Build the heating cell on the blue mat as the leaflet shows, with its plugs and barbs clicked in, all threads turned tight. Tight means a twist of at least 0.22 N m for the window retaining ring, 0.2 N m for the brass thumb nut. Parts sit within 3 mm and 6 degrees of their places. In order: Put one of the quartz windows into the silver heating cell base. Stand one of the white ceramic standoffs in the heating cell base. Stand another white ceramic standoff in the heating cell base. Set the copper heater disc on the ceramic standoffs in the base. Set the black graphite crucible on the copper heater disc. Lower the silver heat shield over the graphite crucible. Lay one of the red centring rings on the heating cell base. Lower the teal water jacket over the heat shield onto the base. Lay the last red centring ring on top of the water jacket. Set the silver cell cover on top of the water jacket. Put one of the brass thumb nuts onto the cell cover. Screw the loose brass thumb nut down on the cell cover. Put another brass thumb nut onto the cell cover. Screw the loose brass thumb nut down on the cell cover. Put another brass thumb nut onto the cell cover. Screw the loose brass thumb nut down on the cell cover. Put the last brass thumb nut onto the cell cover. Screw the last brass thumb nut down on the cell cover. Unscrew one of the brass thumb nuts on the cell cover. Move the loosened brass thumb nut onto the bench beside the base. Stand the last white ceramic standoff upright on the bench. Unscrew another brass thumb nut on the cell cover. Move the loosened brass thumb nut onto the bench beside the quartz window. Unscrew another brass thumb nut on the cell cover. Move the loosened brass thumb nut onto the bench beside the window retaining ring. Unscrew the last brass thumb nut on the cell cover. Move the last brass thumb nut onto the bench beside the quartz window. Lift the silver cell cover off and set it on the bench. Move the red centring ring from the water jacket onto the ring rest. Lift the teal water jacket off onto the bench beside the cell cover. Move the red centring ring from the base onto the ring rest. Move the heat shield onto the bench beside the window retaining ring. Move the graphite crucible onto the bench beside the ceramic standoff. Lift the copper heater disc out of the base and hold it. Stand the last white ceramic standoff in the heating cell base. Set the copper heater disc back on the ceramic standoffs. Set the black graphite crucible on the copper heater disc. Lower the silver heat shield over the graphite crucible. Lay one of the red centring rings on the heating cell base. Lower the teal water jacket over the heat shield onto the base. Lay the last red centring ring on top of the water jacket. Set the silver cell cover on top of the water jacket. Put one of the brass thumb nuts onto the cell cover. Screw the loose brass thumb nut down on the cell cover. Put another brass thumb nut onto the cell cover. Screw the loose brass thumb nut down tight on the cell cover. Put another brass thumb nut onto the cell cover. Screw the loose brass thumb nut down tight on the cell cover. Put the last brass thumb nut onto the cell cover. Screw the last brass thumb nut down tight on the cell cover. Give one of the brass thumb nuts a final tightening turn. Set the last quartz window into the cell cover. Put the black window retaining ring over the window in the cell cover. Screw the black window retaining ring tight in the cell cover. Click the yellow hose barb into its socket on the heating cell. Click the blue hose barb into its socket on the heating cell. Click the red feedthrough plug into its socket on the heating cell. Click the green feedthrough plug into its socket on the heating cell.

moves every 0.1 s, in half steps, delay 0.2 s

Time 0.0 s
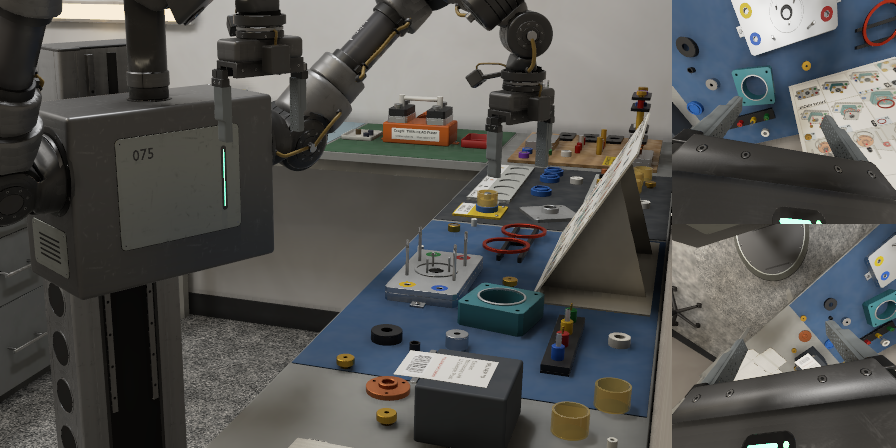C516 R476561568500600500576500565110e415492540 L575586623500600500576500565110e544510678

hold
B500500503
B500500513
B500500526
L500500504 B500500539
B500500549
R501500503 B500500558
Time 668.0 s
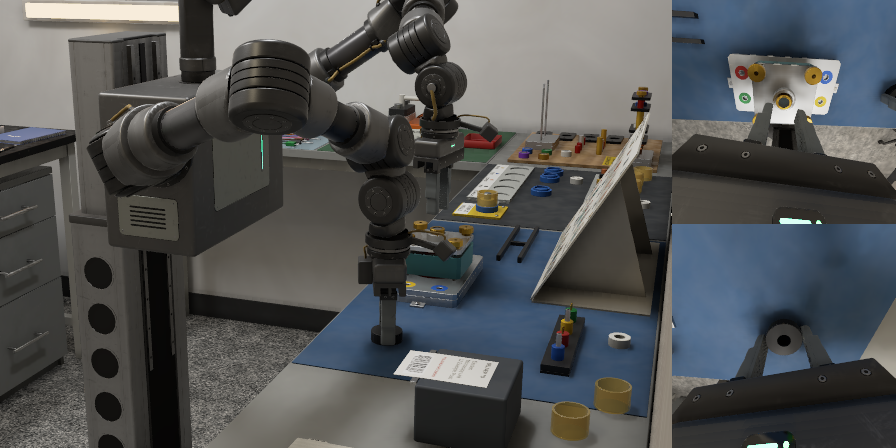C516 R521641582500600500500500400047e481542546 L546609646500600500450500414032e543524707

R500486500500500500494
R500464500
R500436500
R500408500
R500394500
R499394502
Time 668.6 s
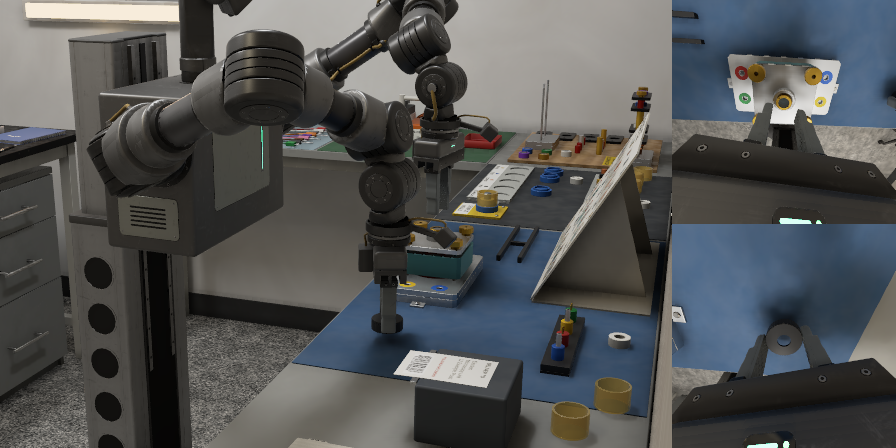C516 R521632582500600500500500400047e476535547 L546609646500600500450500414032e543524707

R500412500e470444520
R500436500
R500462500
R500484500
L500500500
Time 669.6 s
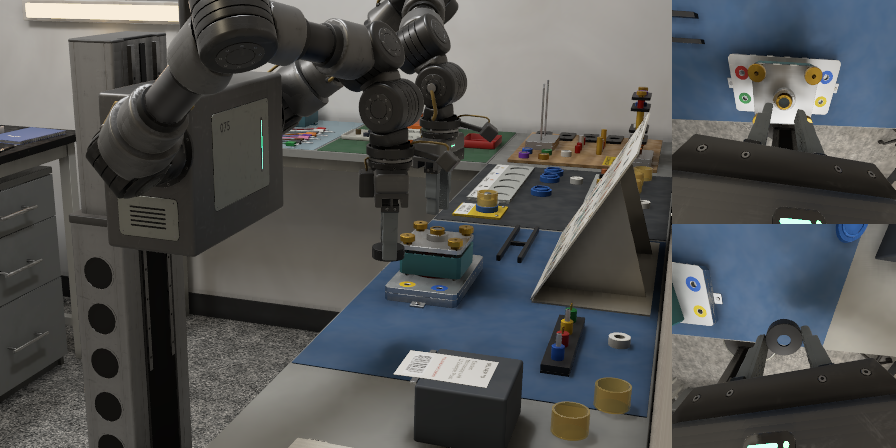C516 R521608582500600500500500400047e470522551 L546609646500600500450500414032e544524708

R513506501 L511506500 B543502539
R512506503 B546502541
B539501534
B526501523
hold
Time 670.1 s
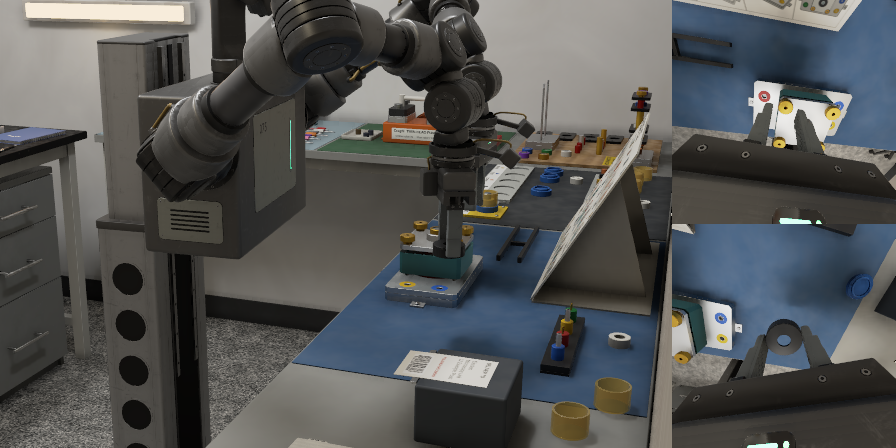C516 R552609588499600500512500401047e506522551 L568610655500600500461500408032e559524716

R487494499
hold
hold
hold
hold
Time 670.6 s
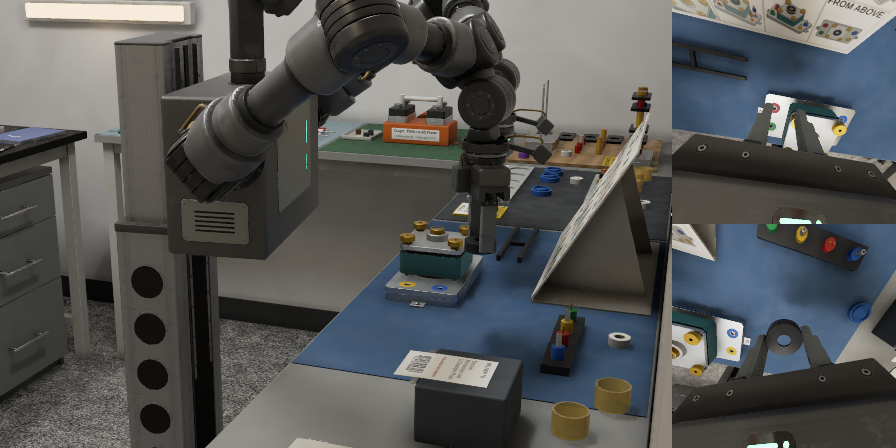C516 R556608590500600500515500401047e510522551 L571609657500600500463500407032e560524717

hold
hold
hold
hold
R499500513500484500500 L511500522500494500500
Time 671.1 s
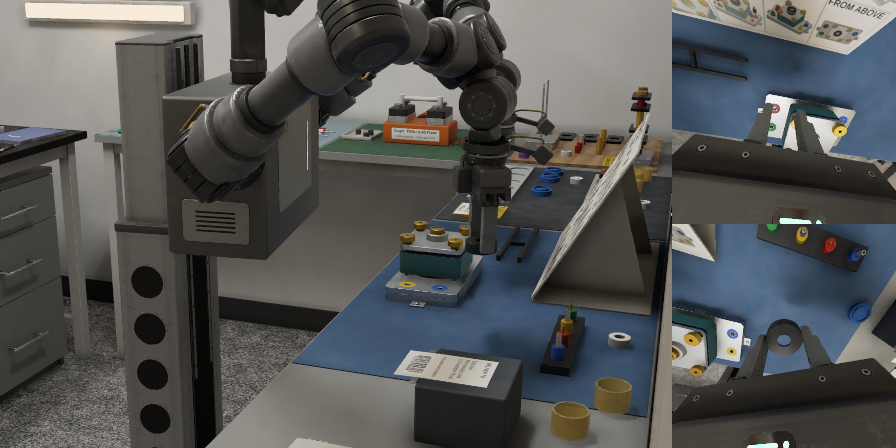C516 R556608590500600500515500401047e510522551 L571609657500600500463500407032e560524717

R495500528500464500500 L520500547500488500500
R490500546500442500500 L533500577500480500500
R489500558500426500500 L543502596500474500500
R489500563500418500500 L550502605500470500500
R489500563500416500500e515482543 L550502609500470500500e498506590
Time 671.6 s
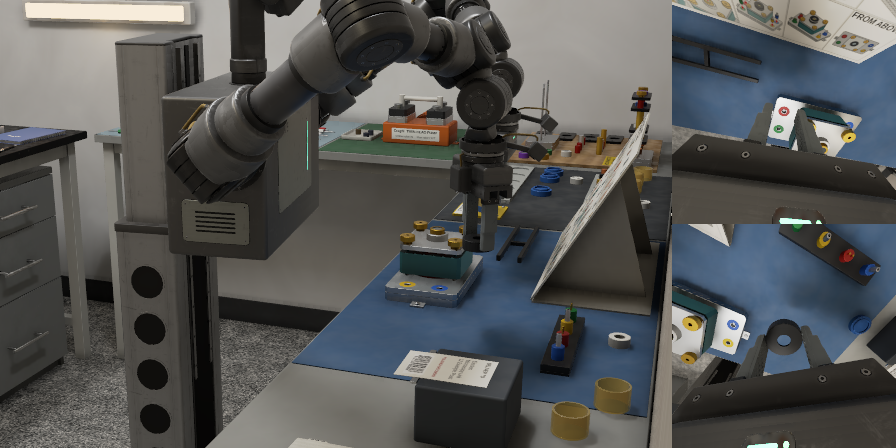C516 R555608597500600500544500410047e513521556 L577609669500600500473500404032e562525730

R487500562502414501500e514482545 L549502611500470500500
R486500566502414501500e514484545 L549502613500470500500e485500578
R488500566502412501500e515488547 L551500612502470501500e478494569
R489500564500414500500e515488547 L550500609503470499500e481500561
R487502562500414500500e512488548 L547500602501472498500e487510557
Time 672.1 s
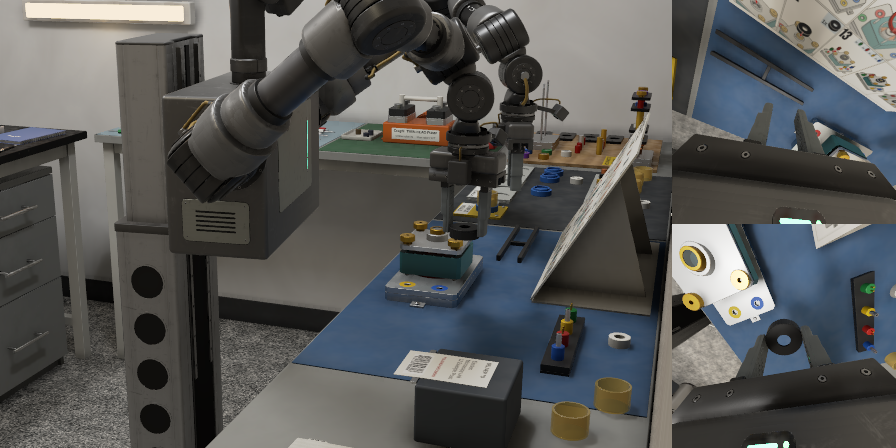C516 R552609614500600500595500468047e517517568 L590610698500600499501499400032e559526752

R487502564502414501500e512488550 L544502594500474500500e488512549
R489500564502414501500 L533502572500480500500
R489500563502416501500 L521500548503486499500
R487502562500416500500 L511498522503494499500
R488502560500416500500
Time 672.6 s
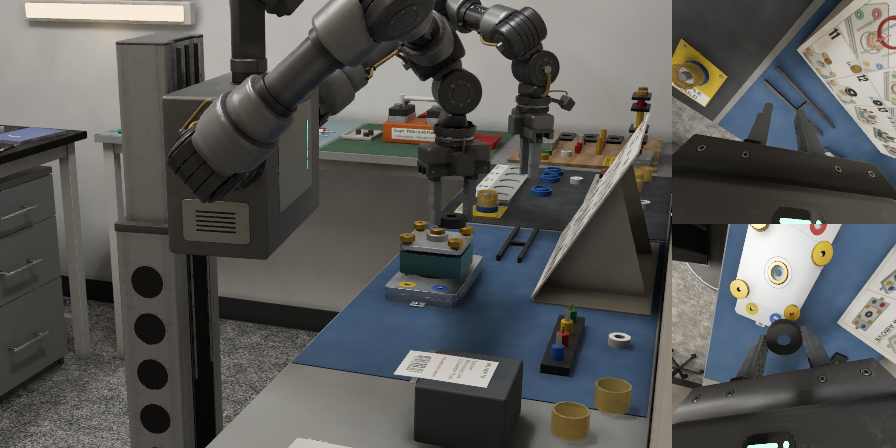C516 R549609631500600500589500545047e520514581 L601611721500600499523499403032e557528764

R490504556502422501500
R492510546502434501500
R494518530500454500500
R497520514501476498500e506504518
R498518506e505504509
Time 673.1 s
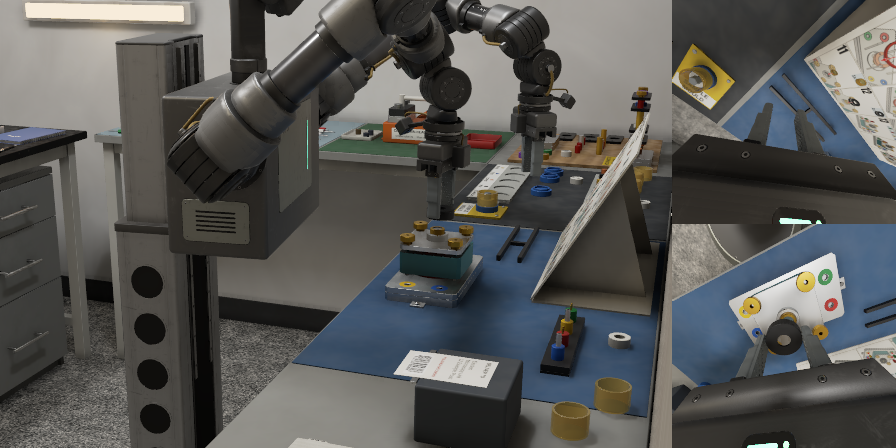C516 R546611645500600500541501591047e522513593 L602610723500600500525500403032e556528764

R498512499500498500500 L498500499
R498506499
R500502500
hold
hold
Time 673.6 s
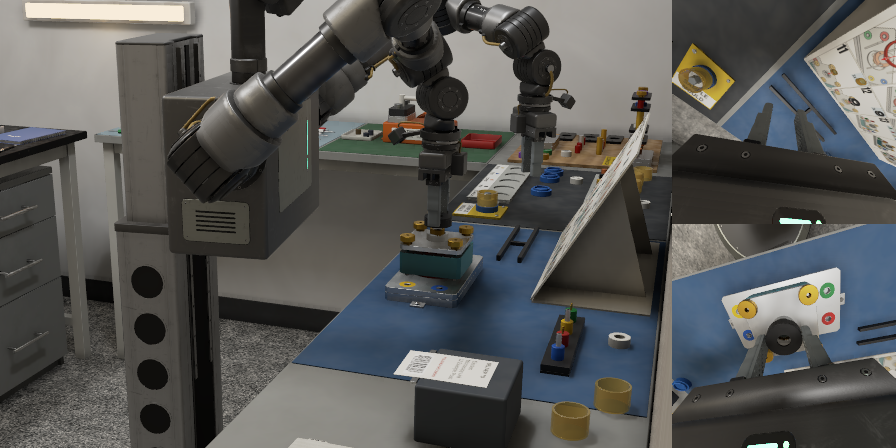C516 R546614646500600500534500594047e523514595 L601611723500600500524500403032e556528764

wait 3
R498502499
R498506499
R498510499
R498510499
R500510500
R500510500
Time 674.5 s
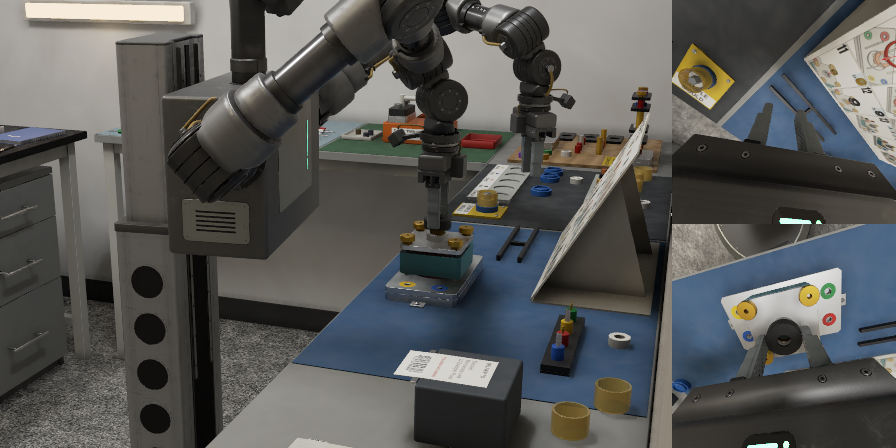C516 R546616646500600500535500594047e524515595 L601611723500600500525500403032e556528764

R500510500
R500510500
R500508500
R500500500
hold
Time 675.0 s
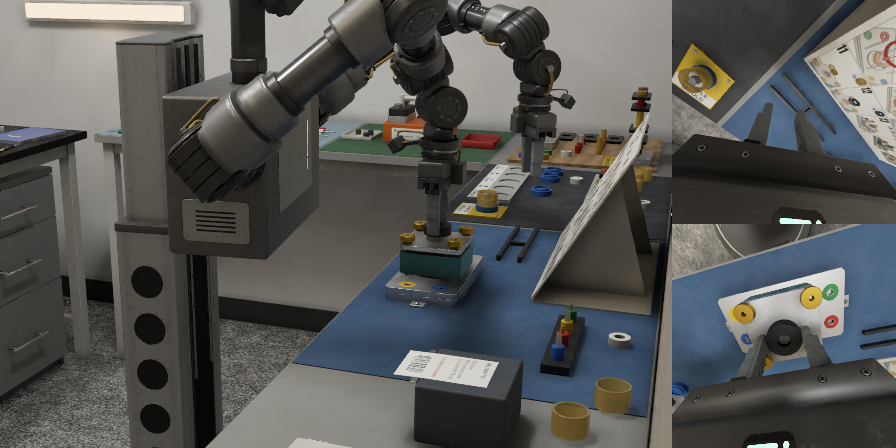C516 R546618646500600500535500594047e525517595 L601610723500600500524500403032e556528764

hold
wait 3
R500500500500548500500
R500500500500598500500
R500500500500622500500
R502500501500622500500e510512491
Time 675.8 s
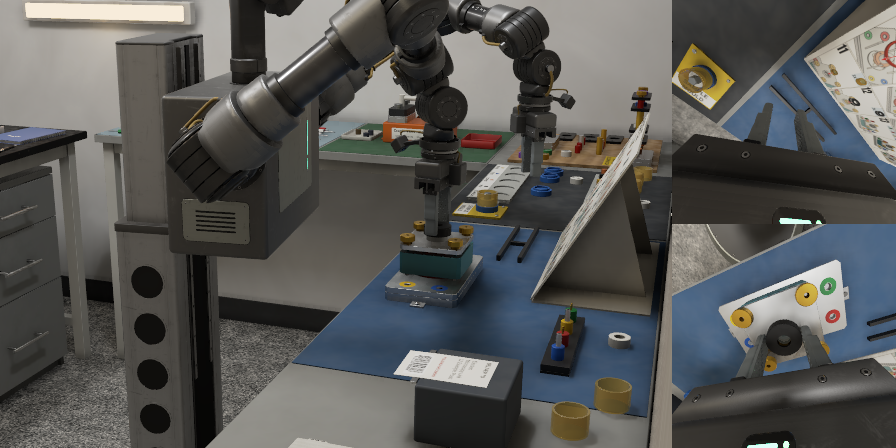C516 R546618646500600500563500577047e526518594 L602611723500600500525500403032e556528764

R502500501500620500500
R500500500500622500500
R500500500500624500500
R501500498500622500500e508512492
R501500498500622500500
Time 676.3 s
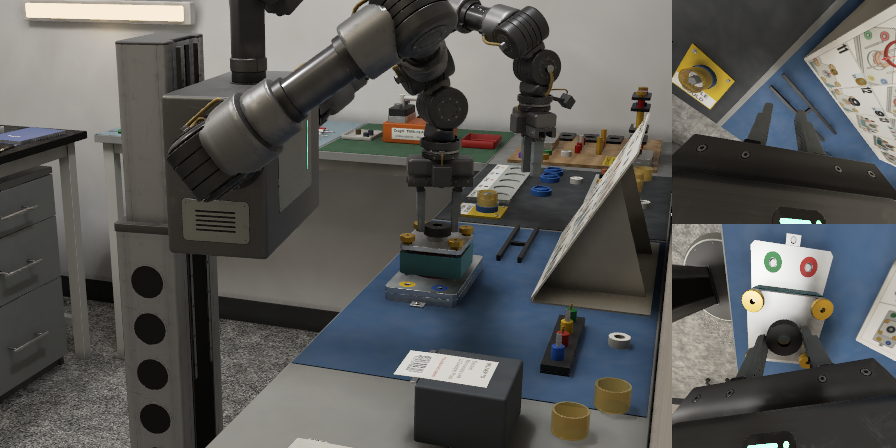C516 R546618646500600500597500478047e529522591 L602611723500600500525500403032e557528764

R501498498500620500500
R501498498500622500500
R501498498500622500500e507512494
R501498498500622500500
R501498498500622500500
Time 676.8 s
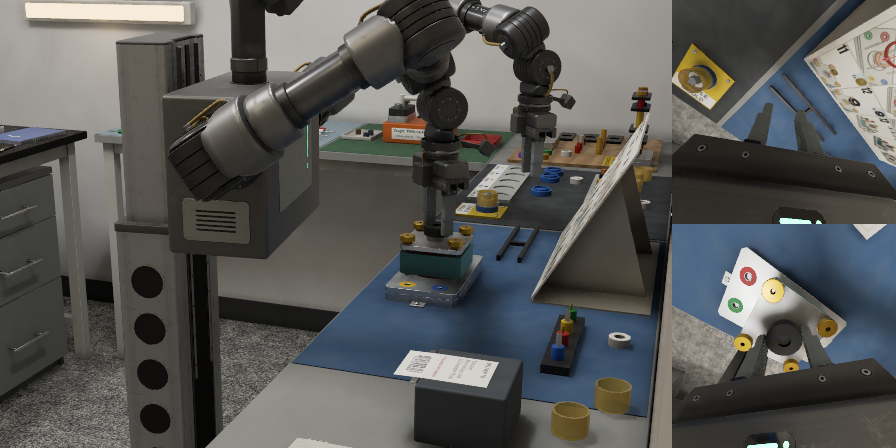C516 R546618646500600501524500403047e532526589 L602611723500600500525500403032e557528764

R499498497500620500500e504510495
R498498499500616500500
R498498499500590500500
R500498500500560500500
R500498500500544500500
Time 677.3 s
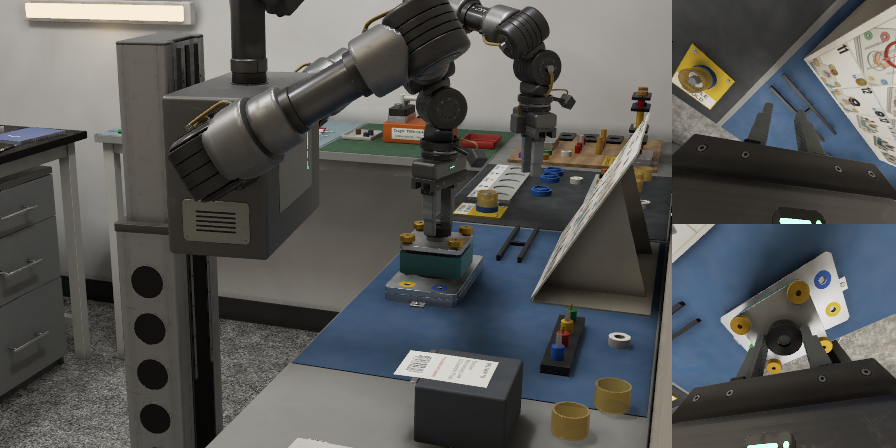C516 R546618646501600500430501428047e533529588 L602611723500600500525500403032e556528764

R500498500500540500500
R500498500502540501500
R498498499500546500500e499498497
R498498499500572500500
R498498499500602500500e494488504
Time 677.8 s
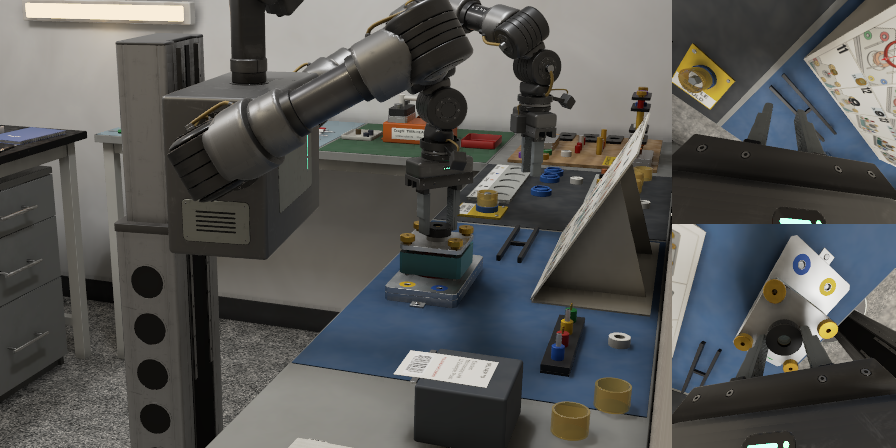C516 R546618646500600500408501462047e534531587 L602611723500600500524500403032e556528764

R498498499500618500500e494488504
R498498499500620500500
R498498499500622500500
R500498500500614500500e504508500
R500498500500574500500
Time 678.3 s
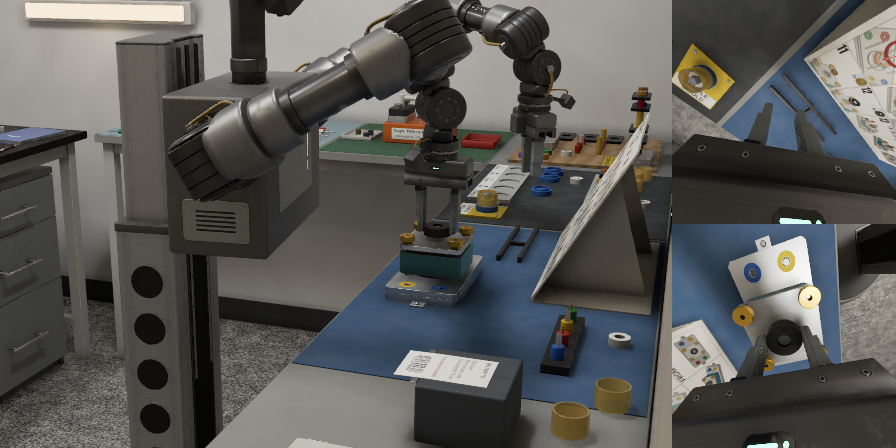C516 R546618646501600500419501558047e534531588 L602611723500600500525500403032e557528764

R500498500500530500500
hold
R500498500500502500500
hold
R500498500500502500510
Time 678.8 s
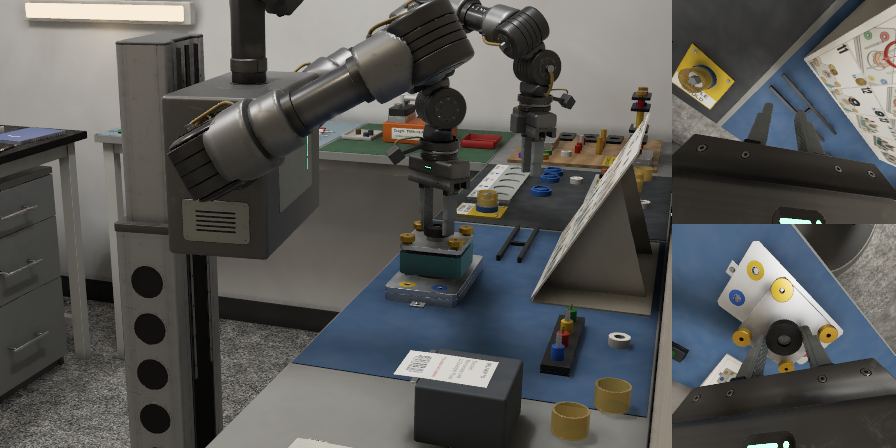C516 R546618646501600500443501582047e535531588 L602611723500600500525500403032e556528764

R500498500500498500500
R500498500500488500500
R500498500500448500500
R500500500500404500500
R501500498500382500500e491486501
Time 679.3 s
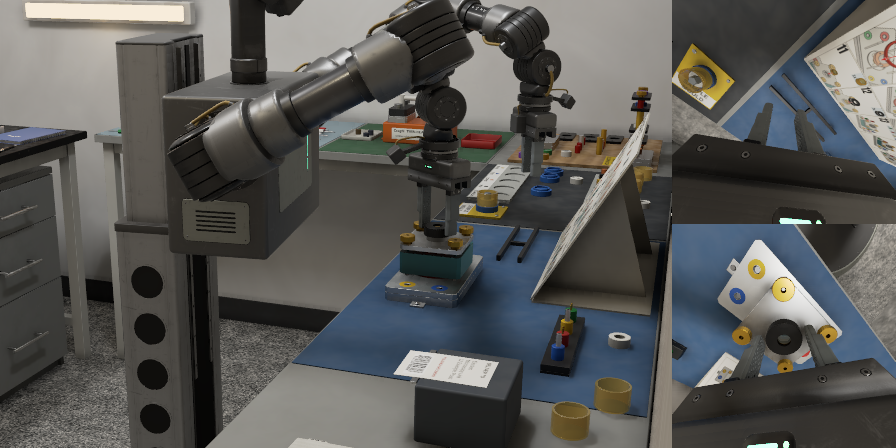C516 R546618646501600500431501572057e534531588 L601611723500600500524500403032e556528764

R500500500500378500500
R500500500500378500500
R500500500500378500500e491484505
R500500500500376500500
R498500499500376500500
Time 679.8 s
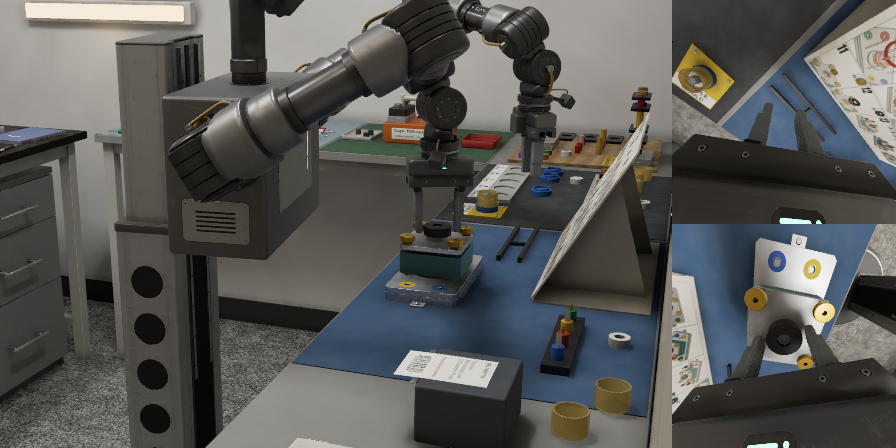C516 R546618646500600500404501472057e532528588 L602611723500600500525500403032e556528764

R499498502500378500500e491484505
R500498500500376500500
R499500502500378500500
R500500500500376500500e491486507
R500500500502378501500
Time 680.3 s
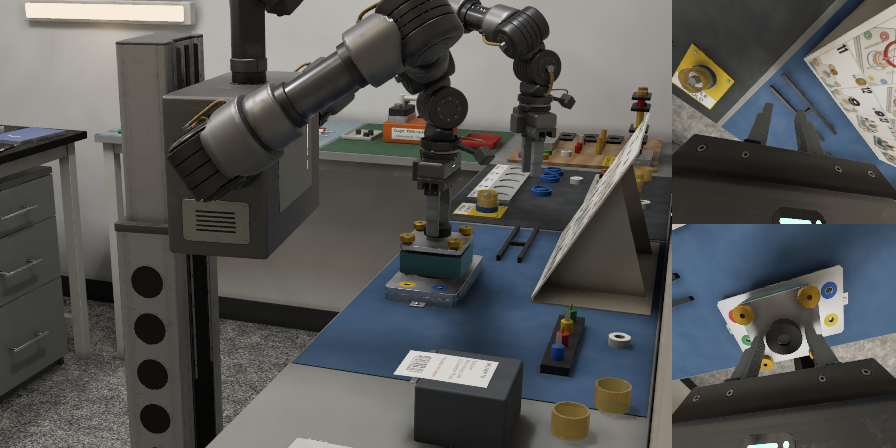C516 R546618646500600500484500401057e531524590 L601611723500600500524500403032e557528764

R500500500502380501500
R500500500501378498500e488482508
R500498500501376498500
R498498499500378500500
R498500499500376500500e490484509
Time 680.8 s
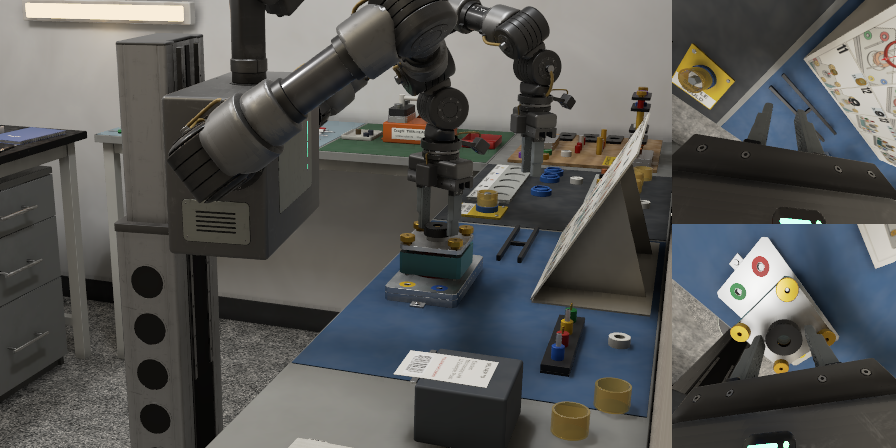C516 R546618646500600500581500442057e528520592 L602611723500600500524500403032e556528764

R500500500500378500500
R500500500500378500500
R500500500500378500500e489486511
R498500499502376501500
R500498500502376501500
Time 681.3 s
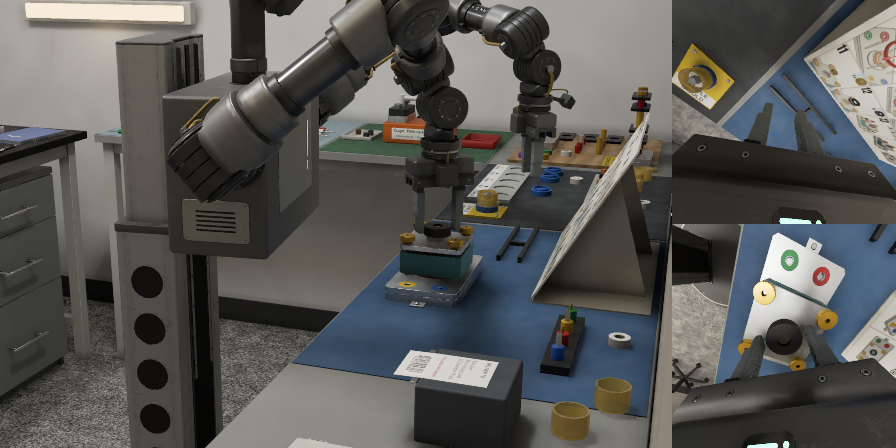C516 R546618646500600500588500548057e525516595 L601611723500600500524500403032e557528764

R501498498500386500486e486484512
R501500498500426500500
R500500500500468500500
R498500499
hold
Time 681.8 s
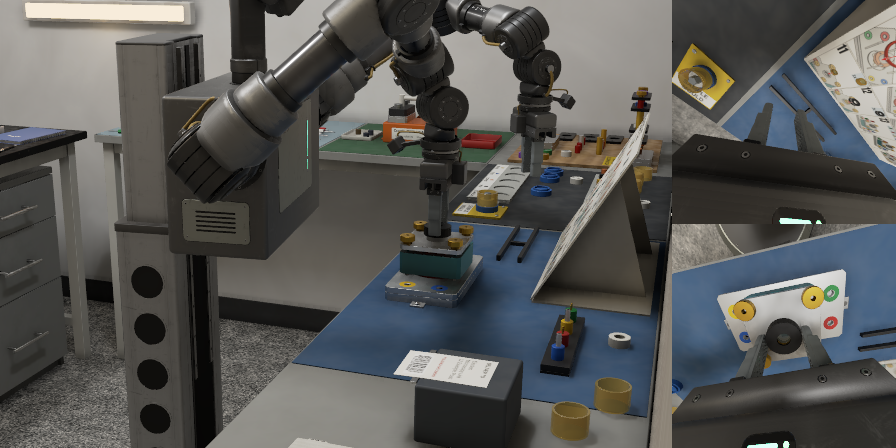C516 R546618646500600500528500596047e523514597 L601611723500600500525500403032e556528764

R498500499500500500494
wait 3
R498500499500550500500
R498500499500600500500
R498500499500622500500e510512491
R498500499500624500500
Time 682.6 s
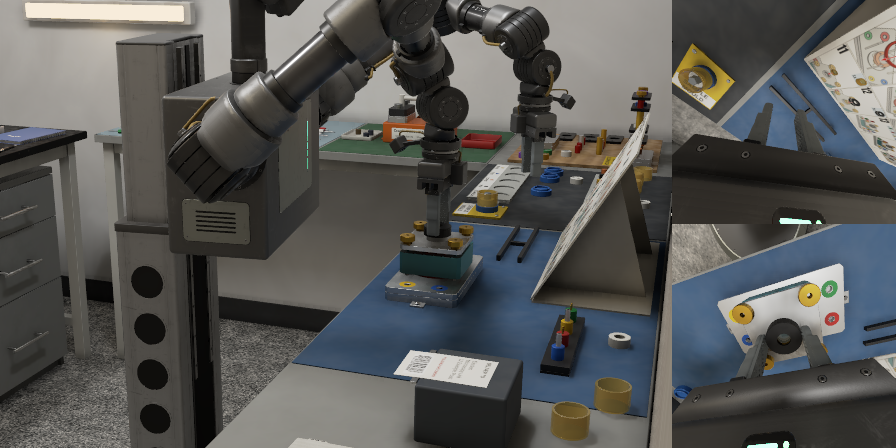C516 R546618646500600500558500582047e524515596 L602611723500600500525500403032e556528764

R498500499500624500500
R499500502500624500500
R499500502500622500500e510514491
R499500502500624500500
R500500500500624500500
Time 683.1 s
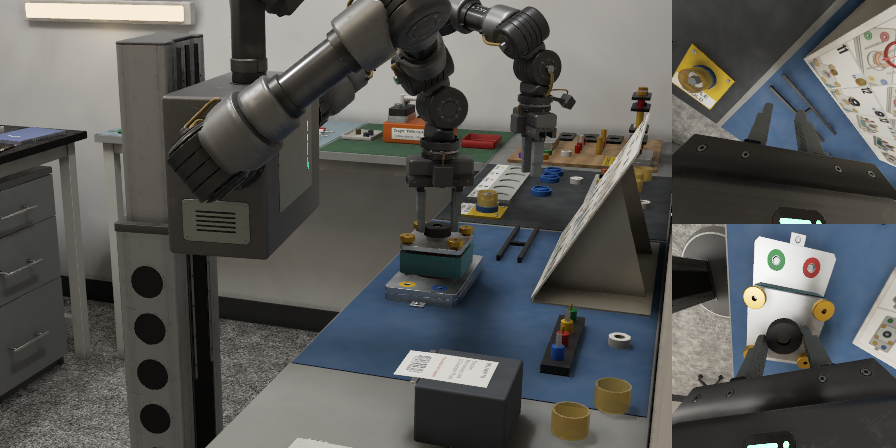C516 R546618646500600500599500484047e527519593 L602611723500600500524500403032e556528764

R500500500500624500500e508512490
R500500500500620500500
R500500500500622500500
R500500500500624500500e510514491
R500500500500624500500
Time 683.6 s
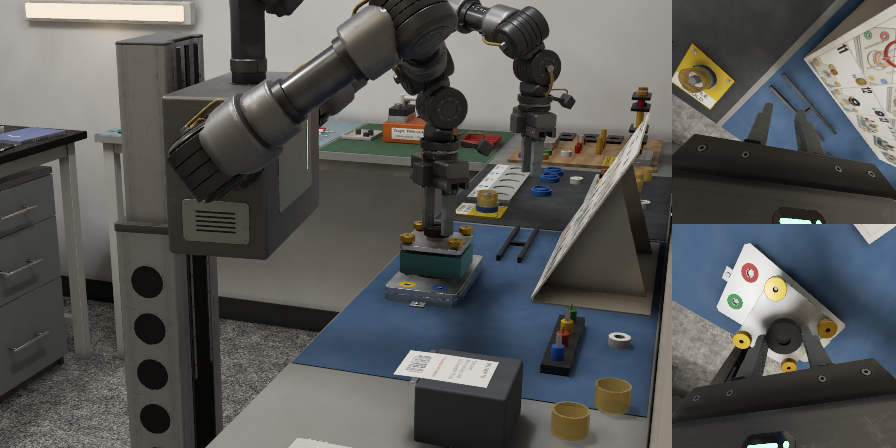C516 R546618646500600500528500404047e529523591 L601611723500600500525500403032e556528764

R500500500500622500500
R500500500500622500500e507512494
R500500500500622500500
R500500500500622500500
R501500498500622500500e506512496
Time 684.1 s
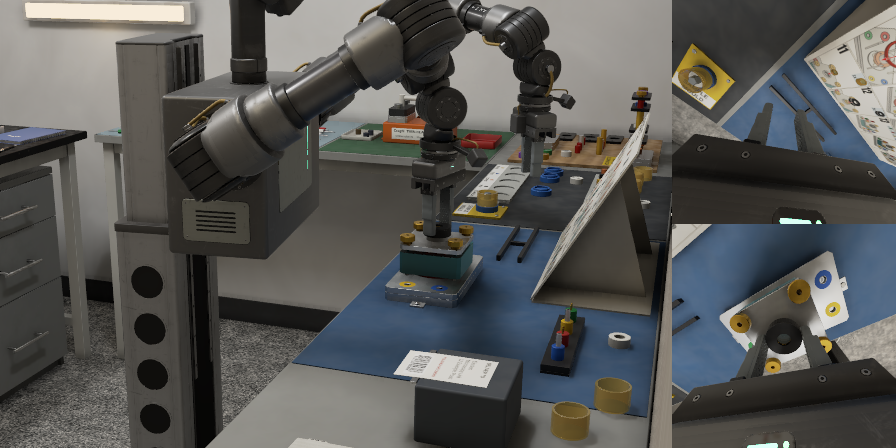C516 R546618646500600500426500433047e532526589 L601611723500600500525500403032e556528764

R501500498500624500500
R501500498500624500500
R501500498500622500500e508512497
R499502497500622500500
R498502499500616500500
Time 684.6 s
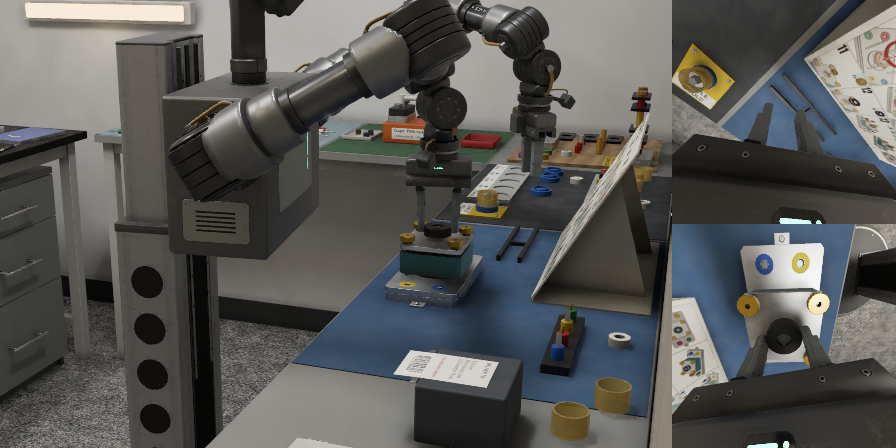C516 R546618646500600500407500537047e534530588 L602611723500600500525500403032e556528764

R498500499500578500500
R498500499500532500510
R498500499500504500509
R498500499500488500500
R498500499500448500500e495490502
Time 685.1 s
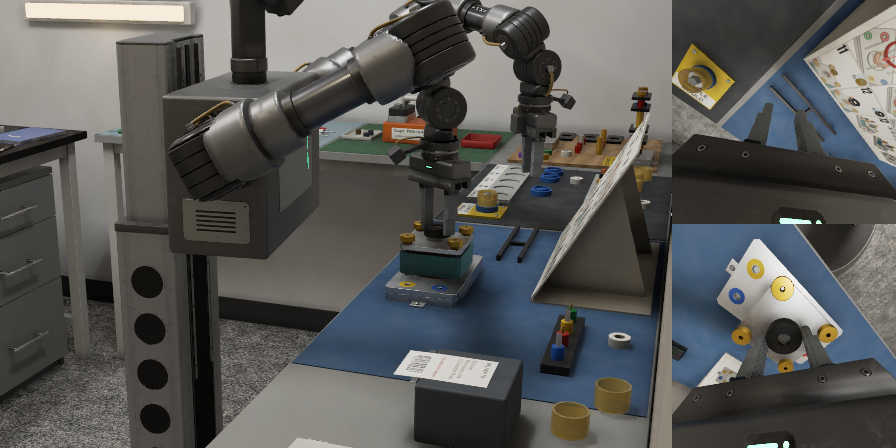C516 R546618646500600500441500581048e535532588 L602611723500600500524500403032e557528764

R500500500500404500500
R500500500500382500500
R500500500500378500500e490484504
R500500500500376500500
R500500500500378500500
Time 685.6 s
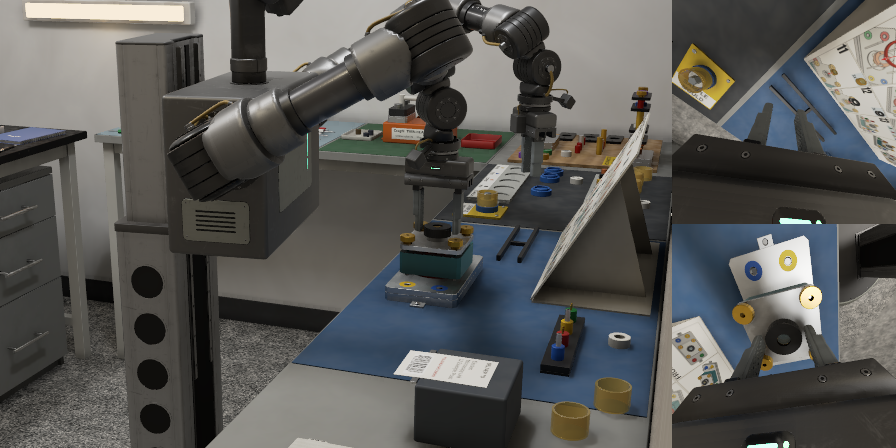C516 R546618646500600500401500514056e533529588 L602611723500600500524500403032e556528764

R500498500500376500500e492484503
R500500500500376500500
R498500499500378500500
R498500499501378498500e490484504
R500500500503376499500
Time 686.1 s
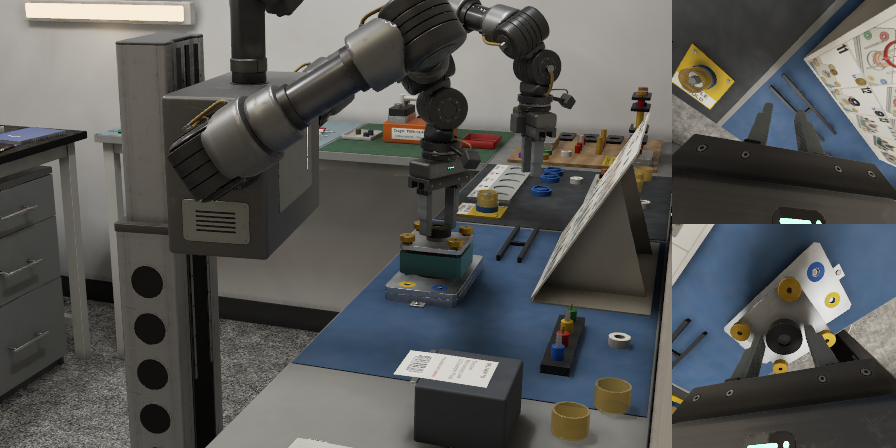C516 R546618646500600500444500417056e532526589 L601611723500600500524500403032e556528764

R500500500500378500500
R500498500500378500500e490484509
R500498500500376500500
R500500500500376500500
R500500500500378500500e490484509
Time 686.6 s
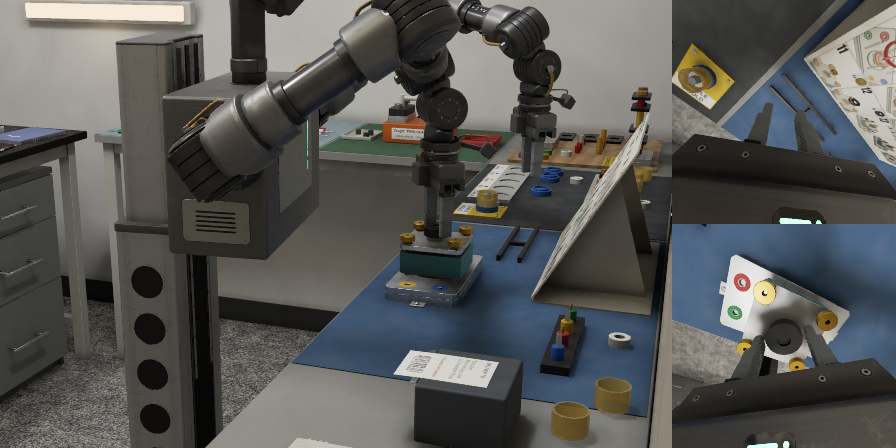C516 R546618646500600500550500414056e529522591 L602611723500600500525500403032e556528764

R500500500500378500500
R500500500502378501500
R498500499502376501500e488484508
R500500500500378500500
R500498500501378498500
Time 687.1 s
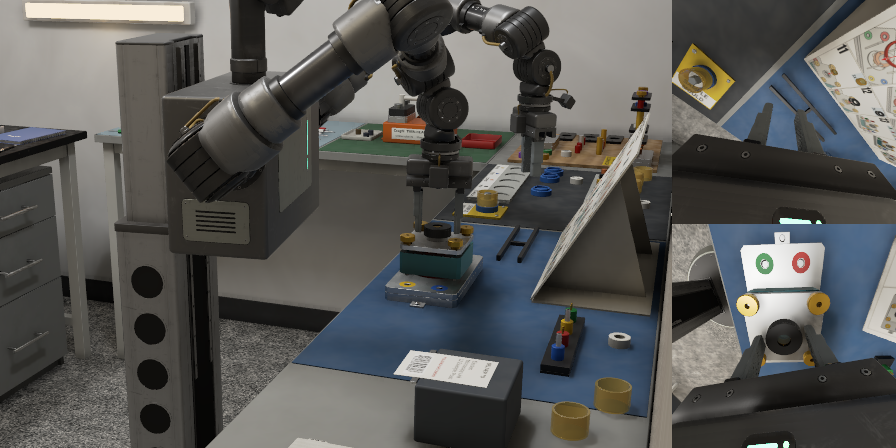C516 R546619646499600500600501508056e526518594 L602611723500600500525500403032e556528764

R500498500500376500500
R501500498500378500500e489484511
R500500500500384500487
R498500499500426500500
R500500500500468500500
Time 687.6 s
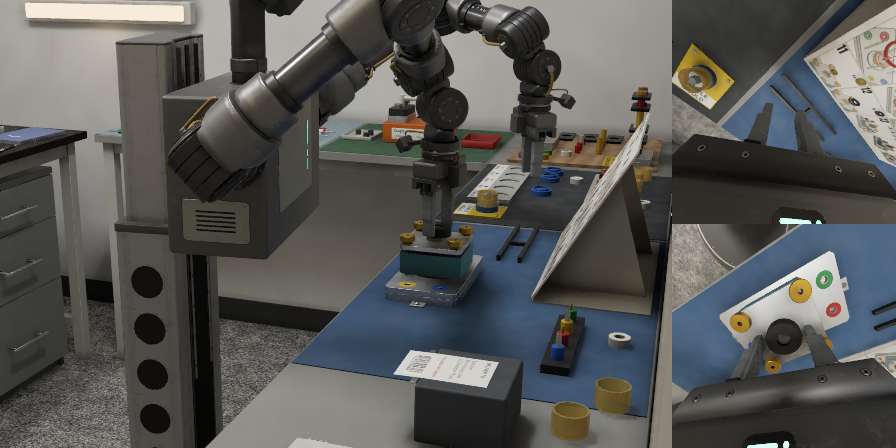C516 R546618646500600500539500592050e524514597 L602611723500600500524500403032e557528764

hold
hold
R498500499500500500493
R498500499500500500504
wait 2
R498500499500550500500
R498500499500600500500e506510492
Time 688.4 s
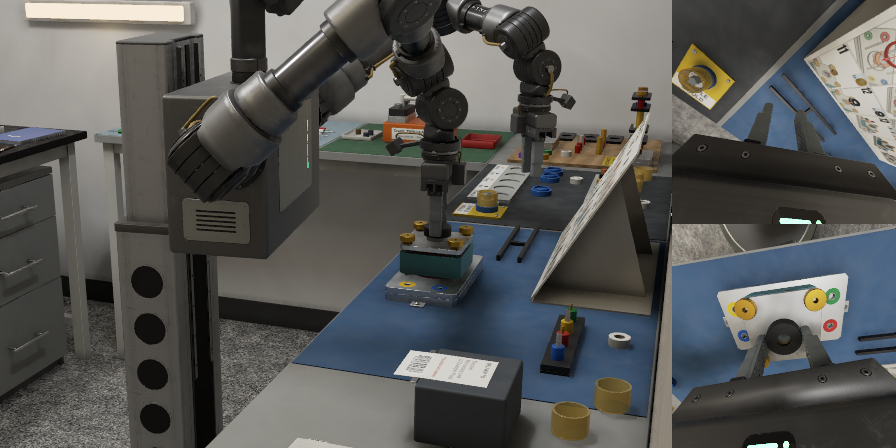C516 R546618646500600500525500597047e523514597 L602611723500600500525500403032e557528764

R498500499500620500500
R500500500500622500500
R500500500502622501500
R500500500502622501500e511512489
R500500500500624500500
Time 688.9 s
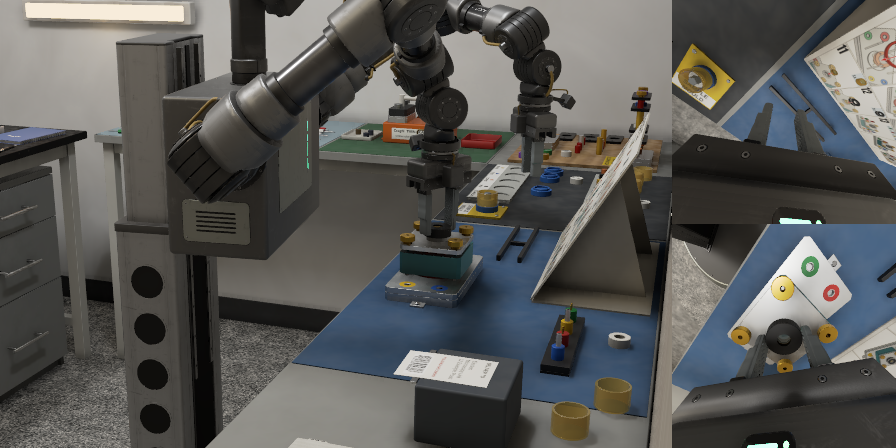C516 R546618646500600500591500540047e526518594 L602611723500600500525500403032e556528764

R500500500499624502500
R500500500500624500500
R500500500500622500500e508514492
R500500500500622500500
R500500500500624500500
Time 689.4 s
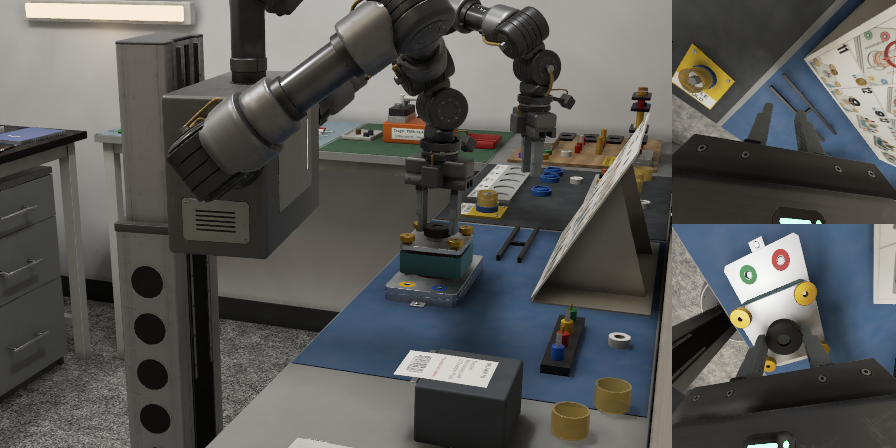C516 R546619646500600500576500435047e529521592 L602611723500600500524500403032e557528764

R500500500500624500500e509512493
R500500500500622500500
R500500500500622500500
R500500500500622500500e507514494
R500500500500624500500
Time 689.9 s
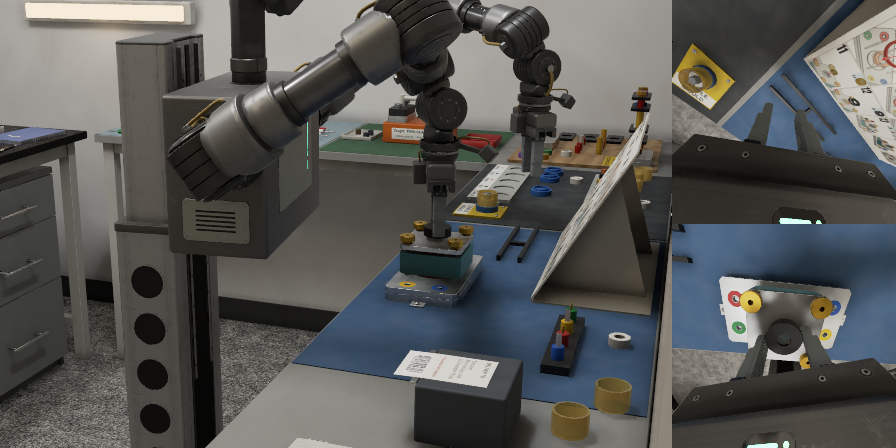C516 R546619646500600500475500403047e531525590 L601611723500600500525500403032e557528764

R500500500500622500500
R500500500500624500500e509512495
R500500500502624501500
R500500500500622500500
R500500500500624500500e505510498
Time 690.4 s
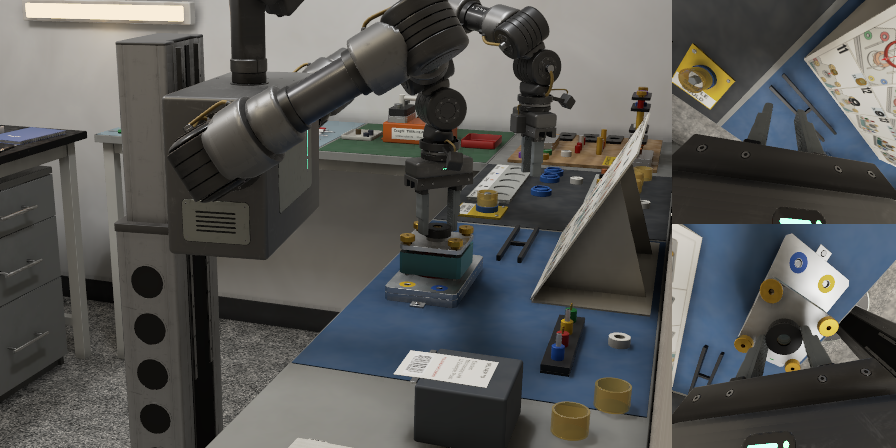C516 R546619646501600500402501480047e533529588 L602611723500600500524500403032e557528764

R500500500500622500500
R500500500500614500500
R500500500500574500500
R500500500500532500510
R500500500500506500509
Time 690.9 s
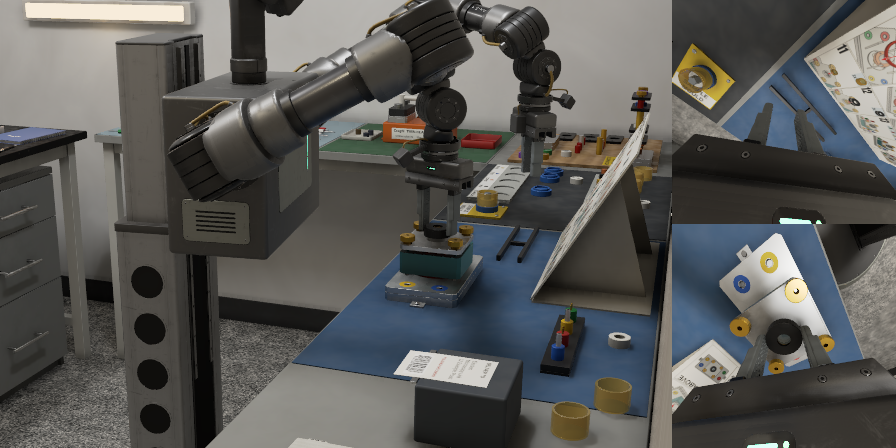C516 R546619646500600500435501576047e535532588 L602611723500600500525500403032e556528764

R500500500500490500500
R498500499500446500500e494490500
R498500499500402500500
R500500500500382500500
R500500500500378500500e492484503
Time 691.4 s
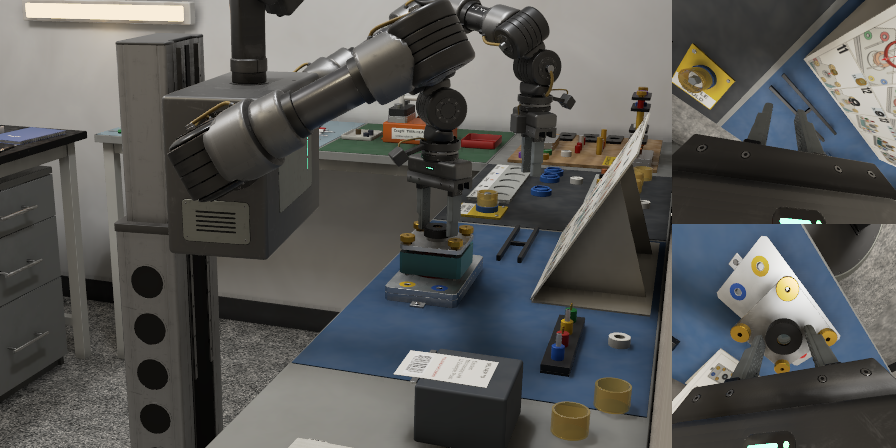C516 R546619646500600500422501562056e534531588 L602611723500600500524500403032e556528764

R500500500500376500500
R500500500500376500500
R500500500500376500500e490484502
R498500499500376500500
R498498499500376500500
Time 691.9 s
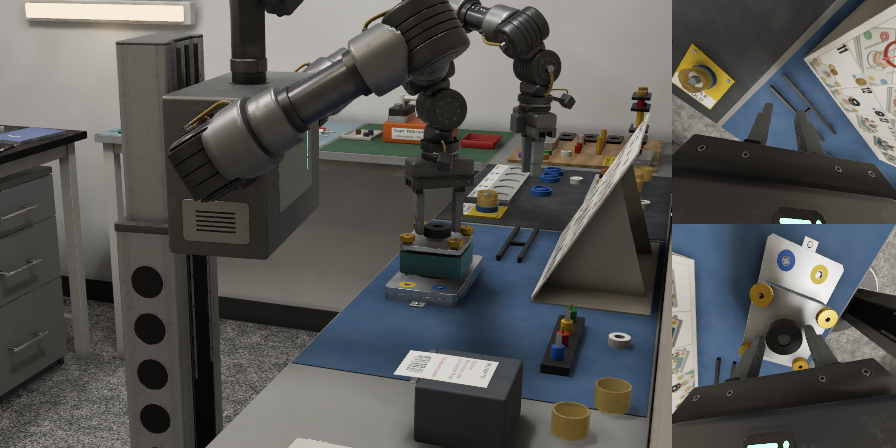C516 R546619646500600500409500458056e532527589 L601611723500600500524500403032e556528764

R500498500500376500500e491484505
R500500500502378501500
R500500500500378500500
R500500500501378498500e489484506
R500500500500380500500
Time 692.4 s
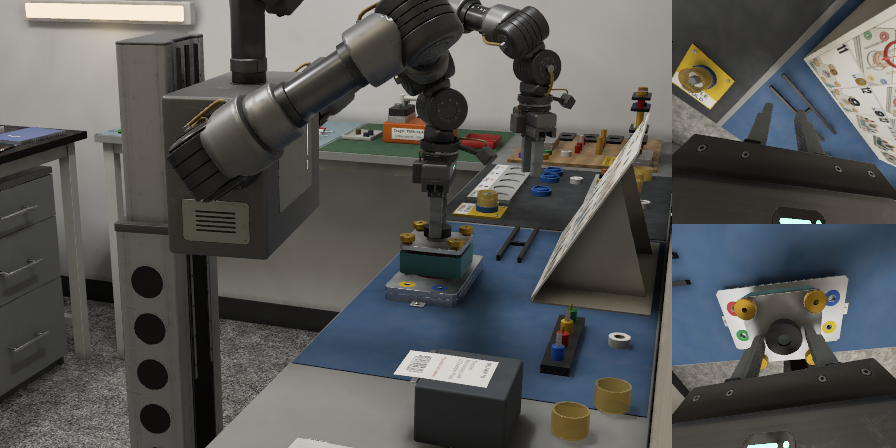C516 R546619646500600501500501400056e530524590 L601611723500600500525500403032e556528764

R498500499500378500500
R500498500502376501500e491484507
R501500498502376501500
R500498500500376500500
R500500500501378498500
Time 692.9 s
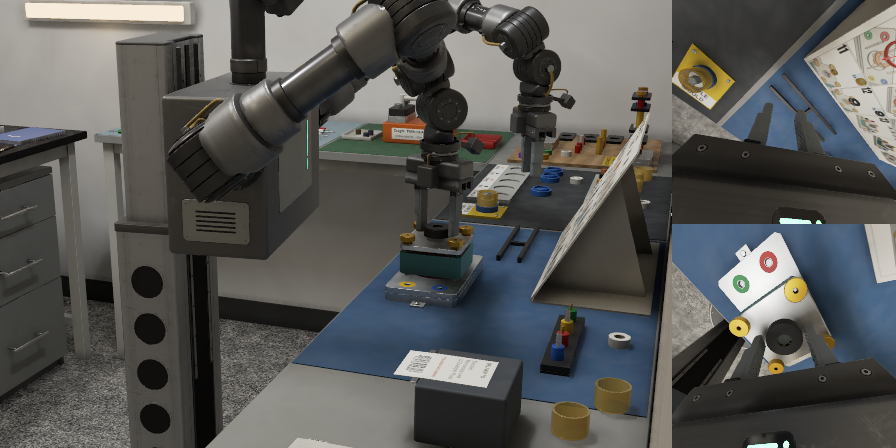C516 R546619646499600500589501455056e528520592 L602611723500600500524500403032e557528764

R500500500500376500500e486484512
R500500500500376500500
R500498500500378500500
R498500499500378500500e489484511
R500500500500384500486
